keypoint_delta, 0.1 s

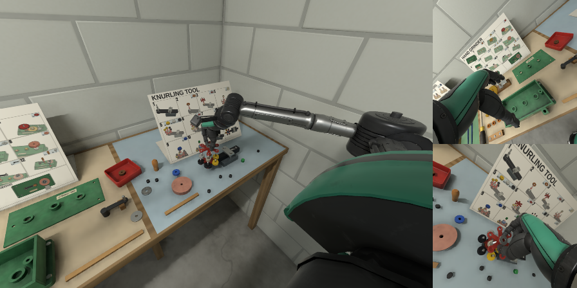R -11 388 498, 1 100 -1, -49 1 87, 12, tips 15 28 125, 15 64 125, 7 45 63, -10 43 57, -22 42 51. L -458 267 74, 0 100 0, 61 0 -79, 96, tips 15 12 123, 21 -106 124, 4 -106 125, -13 -107 122, -28 -104 102. Base. Head -38 34. Camera 1369, 3 61 79, 100 -4 0

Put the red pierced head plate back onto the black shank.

R499504499494501511506501490t500509498i501491498m500500500r500499501l500500500 E501500
